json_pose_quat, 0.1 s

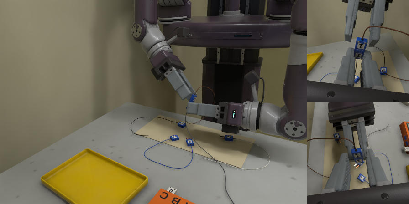R 384 -24 122, 34 68 -65, 91 -7 41, 30. L 400 -3 90, -4 -100 -4, -91 6 -41, 15. Camera 924 159 356, -81 -43 -41, -44 89 -6
{"right": {"position": [0.384, -0.024, 0.122], "rotation": [0.111, -0.609, -0.674, -0.404], "gripper": 0.030}, "left": {"position": [0.400, -0.003, 0.090], "rotation": [0.388, 0.379, -0.615, 0.572], "gripper": 0.015}}

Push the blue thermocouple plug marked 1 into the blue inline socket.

{"right": {"position": [0.381, -0.056, 0.137], "rotation": [0.112, -0.608, -0.674, -0.405]}, "left": {"position": [0.398, -0.003, 0.091], "rotation": [0.383, 0.382, -0.621, 0.567], "gripper": 0.000}}
